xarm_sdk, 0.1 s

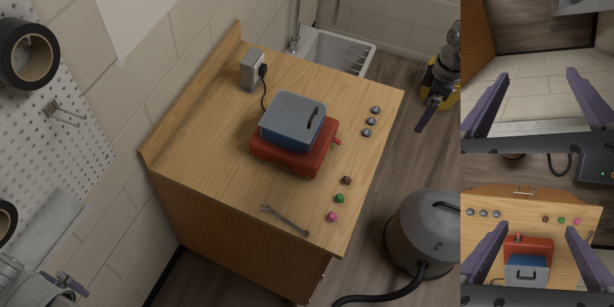R 315 -585 350, 0 0 -100, 0 100 0, 80. L 793 169 350, 0 0 -100, 0 100 0, 80. Camera 423 131 1102, 29 -46 -84, -88 -46 -5
right.set_servo_cartesian([314.7, -584.9, 350.1, 180.0, 0.0, 180.0])
right.set_gripper_position(850)
left.set_servo_cartesian([793.0, 169.3, 350.3, 180.0, 0.0, 180.0])
left.set_gripper_position(850)

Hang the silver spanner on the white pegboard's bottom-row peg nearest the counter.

right.set_servo_cartesian([315.1, -584.6, 349.9, 180.0, 0.0, 180.0])
right.set_gripper_position(531)
left.set_servo_cartesian([793.4, 169.6, 350.5, 180.0, 0.0, 180.0])
